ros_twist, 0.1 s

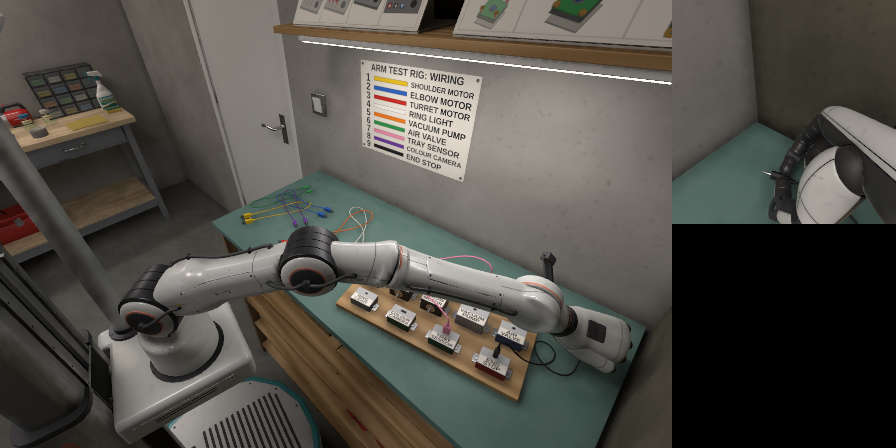R 859 -484 23, 48 23 -84, 49 -87 4, 0, tips 24 53 154, 26 78 157, 9 64 87, -14 61 79, -31 60 71. Base. Camera 169 -606 731, 38 70 -60, 85 -52 -7

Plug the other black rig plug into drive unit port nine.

twist: {linear: {x: 0.000, y: 0.000, z: 0.000}, angular: {x: 0.00, y: 0.00, z: 0.00}}
gripper: {position: 0.000}
thumb: {thumb_x: 0.000, thumb_y: 0.000, thumb_z: 0.000}
index: {index_x: 0.000, index_y: 0.000, index_z: 0.000}
middle: {middle_x: 0.000, middle_y: 0.000, middle_z: 0.000}
ring: {ring_x: 0.000, ring_y: 0.000, ring_z: 0.000}
little: {little_x: 0.000, little_y: 0.000, little_z: 0.000}
cmd_vel: {linear: {x: 0.000, y: 0.000}, angular: {z: 0.00}}
